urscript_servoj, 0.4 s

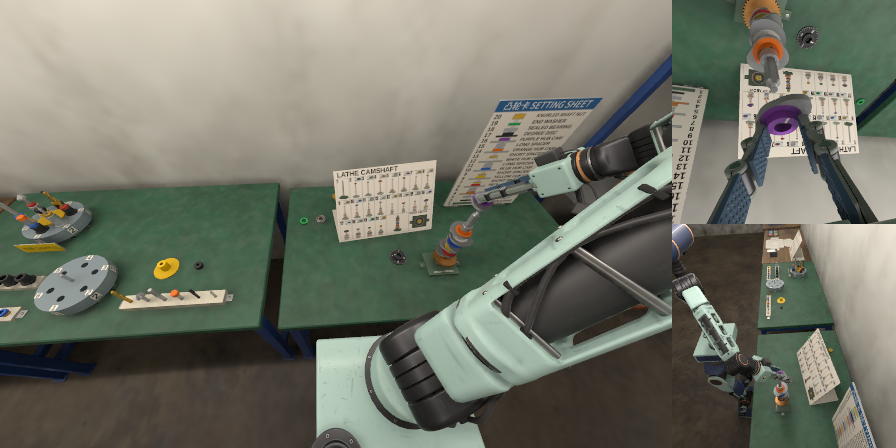R joints 69 19 13 104 36 61 -107, 410 -304 388, 48 30 -82, -53 85 0, 35. Torso joints 435. Base. Camera -4 130 805, 62 -4 -78, -6 -100 0
servoj([1.1967, 0.3293, 0.2250, 1.8235, 0.6205, 1.0679, -1.8674])
rq_move(190)
set_torso([0.435])
set_base([0.000, 0.000, 0.0000])

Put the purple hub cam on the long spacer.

servoj([1.2097, 0.3654, 0.2263, 1.8073, 0.6195, 1.0815, -1.9149])
rq_move(255)
